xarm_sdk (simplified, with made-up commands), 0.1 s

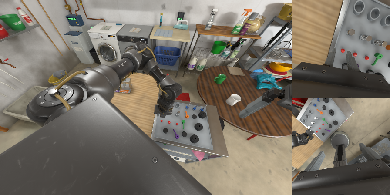R 367 -124 1359, 0 0 -100, 0 -100 0, 110. L 423 185 941, 10 8 -99, 58 -82 0, 34. Base. Head 42 53. Camera 106 49 1588, 45 40 -80, 66 -75 0
right.set_servo_cartesian([367.3, -124.2, 1359.1, 180.0, 0.0, -0.1])
right.set_gripper_position(850)
left.set_servo_cartesian([422.8, 184.8, 941.2, -179.8, -7.5, 35.2])
left.set_gripper_position(261)
base.move(0.0, 0.0, 0.0)
head.move(41.6, 53.0)

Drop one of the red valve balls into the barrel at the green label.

right.set_servo_cartesian([367.3, -123.7, 1359.0, 180.0, 0.0, -0.1])
left.set_servo_cartesian([421.7, 171.3, 915.8, -180.2, -8.0, 35.4])
